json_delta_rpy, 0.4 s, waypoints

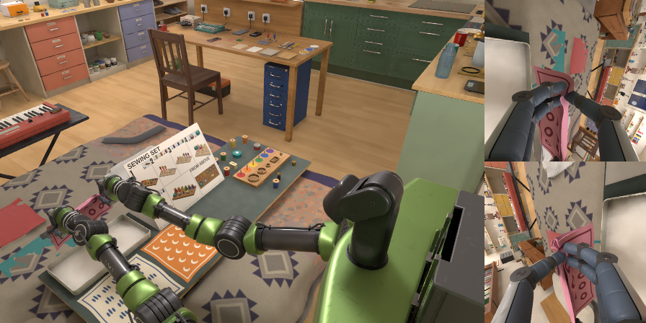R 1000 -93 201, 77 -2 -63, -63 3 -77, 0, tips 0 -7 142, 12 6 144, -12 7 145. L 1001 99 201, 77 1 -64, 64 -1 77, 0, tips 0 6 141, 12 -6 144, -12 -6 144. Base. Camera -5 462 1042, 47 -68 -56, -83 -56 -1

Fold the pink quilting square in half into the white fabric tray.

{"right": {"position": {"x": 0.0, "y": 0.0, "z": -50.0}, "rotation": {"roll": 0.1, "pitch": -0.1, "yaw": -0.1}, "thumb": {"thumb_x": 0.0, "thumb_y": 16.0, "thumb_z": -8.6}, "index": {"index_x": 0.0, "index_y": -12.8, "index_z": -6.0}, "middle": {"middle_x": 0.0, "middle_y": -14.7, "middle_z": -6.9}}, "left": {"position": {"x": 1.1, "y": -1.7, "z": -50.0}, "rotation": {"roll": 0.0, "pitch": 0.0, "yaw": -0.1}, "thumb": {"thumb_x": 0.0, "thumb_y": -13.7, "thumb_z": -7.2}, "index": {"index_x": 0.0, "index_y": 12.7, "index_z": -5.9}, "middle": {"middle_x": 0.0, "middle_y": 11.8, "middle_z": -5.6}}, "base": {"forward": 0.0, "left": 0.4, "turn_left": 0.0}}
